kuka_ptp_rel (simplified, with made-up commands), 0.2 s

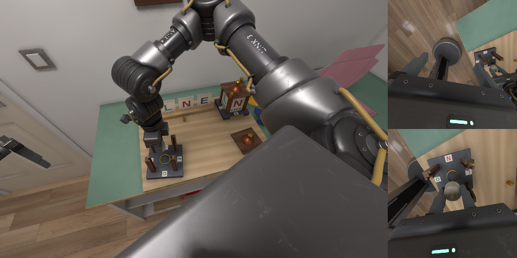R joints 104 15 -112 121 -67 3 136, 421 -114 165, 0 0 -100, 85 -53 0, 37. L joints 135 30 -106 134 -67 33 -138, 374 185 361, -1 0 -100, 46 -89 0, 110. Torso joints 812. Base. Head -36 53. Camera 109 -43 659, 48 -35 -80, -59 -81 0

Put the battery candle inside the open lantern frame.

R: PTP_REL {A1 -4.48, A2 -0.90, A3 -3.15, A4 -2.65, A5 2.01, A6 -4.75, A7 -2.13}
R: GRIP(31.6)
L: PTP_REL {A1 0.06, A2 0.00, A3 0.04, A4 0.03, A5 0.00, A6 0.06, A7 0.04}
